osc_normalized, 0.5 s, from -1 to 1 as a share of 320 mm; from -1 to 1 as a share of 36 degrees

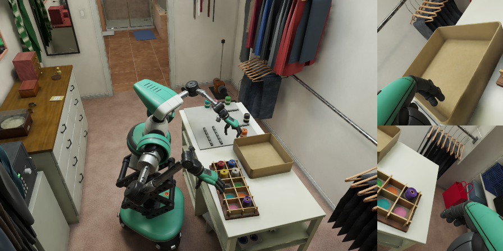R 378 -491 284, 0 0 -100, 100 0 0, 96, tips 15 -12 123, 21 106 124, 4 106 125, -13 107 122, -28 104 102. L 564 84 149, 2 1 -100, -97 25 -2, 60, tips 15 -9 124, 24 -84 126, 6 -84 125, -10 -40 66, -22 -39 59. Base. Camera 293 -1344 1293, -1 80 -60, 100 2 0

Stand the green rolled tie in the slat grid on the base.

[0.000, 0.000, 0.000, 0.000, 0.000, 0.000, -1.00, 0.000, 0.000, 0.000, 0.000, 0.000, 0.000, 0.000, 0.000, 0.000, 0.000, 0.000, 0.000, 0.000, 0.000, 0.000, 0.025, 0.367, 0.001, 0.000, 0.004, 0.394, -0.25, 0.000, 0.000, 0.000, 0.000, 0.000, 0.000, 0.000, 0.000, 0.000, 0.000, 0.000, 0.000, 0.000, 0.000, 0.000, 0.000, 0.000, 0.000]
